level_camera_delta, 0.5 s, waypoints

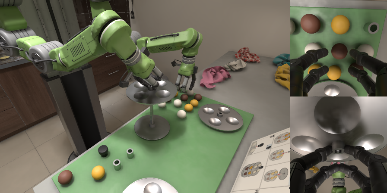R 20 268 509, 41 79 45, -75 1 67, 16, tips 18 -16 146, 18 16 146, -18 6 143, -18 -6 143. L 197 414 699, 0 100 0, 67 0 74, 37, tips 18 26 147, 18 -26 147, -18 -26 147, -18 26 147. Base. Camera 503, -2 55 84, 100 3 0

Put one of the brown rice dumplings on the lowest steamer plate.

R500598500500500500485t500514495i500482493m500492496r500508496 L500500500500500500501i500500500m500500500r500500500 B500500500
